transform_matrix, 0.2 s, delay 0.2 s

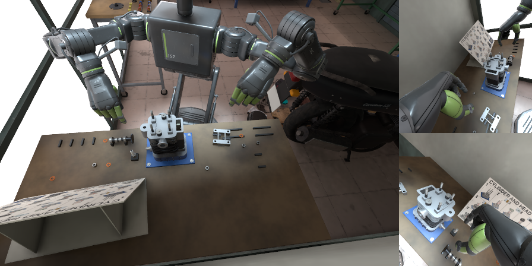R 498 -80 1014, -8 9 -99, 82 58 -1, 31, tips 15 14 125, 15 76 125, 6 44 75, -10 40 66, -22 40 59. L 404 272 1090, -8 -24 -97, -94 34 -1, 17, tips 15 -24 125, 15 -69 125, 6 -43 75, -10 -40 66, -21 -39 60. Base. Camera 822 246 1498, -54 -10 -83, -24 97 3
right matrix: -0.574 0.815 -0.079 0.498 0.810 0.579 0.090 -0.080 0.119 -0.012 -0.993 1.014; gripper: 0.031; thumb: 0.015 0.014 0.125; index: 0.015 0.076 0.125; middle: 0.006 0.044 0.075; ring: -0.010 0.040 0.066; little: -0.022 0.040 0.059
left matrix: -0.331 -0.940 -0.080 0.404 -0.908 0.341 -0.243 0.272 0.256 -0.008 -0.967 1.090; gripper: 0.017; thumb: 0.015 -0.024 0.125; index: 0.015 -0.069 0.125; middle: 0.006 -0.043 0.075; ring: -0.010 -0.040 0.066; little: -0.021 -0.039 0.060
base: 0.000 0.000 0.000

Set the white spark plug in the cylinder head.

right matrix: -0.580 0.814 -0.019 0.541 0.814 0.580 0.016 -0.068 0.024 -0.007 -1.000 0.931; gripper: 0.016; thumb: 0.016 0.023 0.124; index: 0.016 0.064 0.124; middle: 0.006 0.044 0.074
left matrix: -0.331 -0.940 -0.080 0.404 -0.909 0.341 -0.242 0.273 0.255 -0.007 -0.967 1.090; thumb: 0.014 -0.025 0.124; little: -0.022 -0.039 0.059
